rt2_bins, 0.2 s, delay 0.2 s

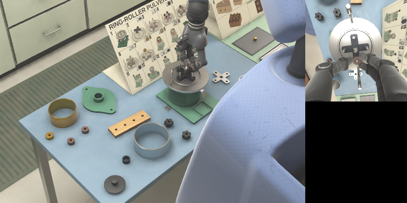R 720 -353 161, 0 0 -100, 100 -5 0, 15, tips 0 -20 176, 15 17 178, -15 19 178. Base. Camera -312 582 1360, 57 -41 -71, -58 -82 1

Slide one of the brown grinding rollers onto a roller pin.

0 128 128 128 128 128 128 254 128 128 128 128 128 128 128 128 128 128 128 128
